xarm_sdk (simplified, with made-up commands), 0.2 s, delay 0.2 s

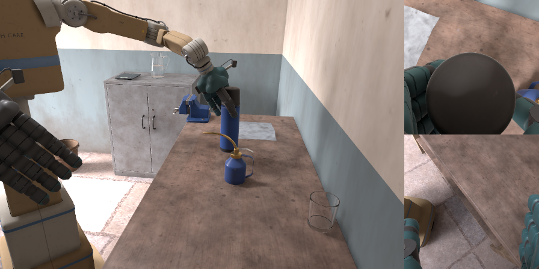R 627 -19 288, -3 58 -82, 99 14 6, 156, tips 0 -96 181, 43 93 184, 14 93 184, -14 93 184, -43 93 184. L 407 703 224, 20 48 -86, 92 -39 0, 64, tips 0 47 180, 43 -42 184, 14 -43 184, -14 -42 184, -43 -42 184. Camera 1278 -83 577, -74 56 -37, 60 80 1
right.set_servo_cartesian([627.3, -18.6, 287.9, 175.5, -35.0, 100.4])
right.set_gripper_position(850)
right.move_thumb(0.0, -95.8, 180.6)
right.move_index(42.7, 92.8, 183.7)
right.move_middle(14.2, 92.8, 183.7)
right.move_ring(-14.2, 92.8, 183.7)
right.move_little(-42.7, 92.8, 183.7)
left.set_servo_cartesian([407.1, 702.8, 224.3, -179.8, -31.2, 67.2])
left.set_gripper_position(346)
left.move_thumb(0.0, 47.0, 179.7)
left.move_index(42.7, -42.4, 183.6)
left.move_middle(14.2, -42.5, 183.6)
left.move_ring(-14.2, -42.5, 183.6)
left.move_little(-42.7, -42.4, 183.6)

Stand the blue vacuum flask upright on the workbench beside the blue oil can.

right.set_servo_cartesian([627.0, -18.9, 288.0, 175.4, -35.1, 100.5])
left.set_servo_cartesian([412.9, 719.6, 202.5, -179.9, -31.5, 66.2])
left.set_gripper_position(267)
left.move_thumb(0.0, 18.4, 173.2)
left.move_index(42.7, -29.8, 181.6)
left.move_middle(14.2, -29.8, 181.5)
left.move_ring(-14.2, -29.8, 181.5)
left.move_little(-42.7, -29.8, 181.6)
